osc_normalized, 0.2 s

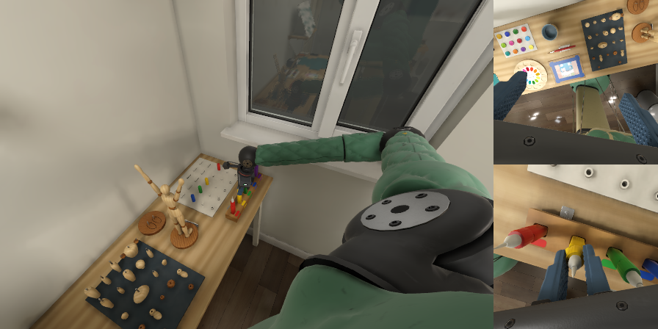R 634 -390 901, 11 17 -98, 85 -53 0, 19. L 563 308 1551, 0 0 -100, 0 -100 0, 110. Base. Head -37 43. Camera 127 -50 1652, 58 -43 -69, -60 -80 0

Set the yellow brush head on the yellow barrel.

[0.000, 0.001, -0.013, 0.000, 0.000, 0.000, 0.99, 0.000, 0.000, 0.000, 0.000, 0.000, 0.000, -1.00, 0.000, 0.000, 0.000, 0.000, 0.000]
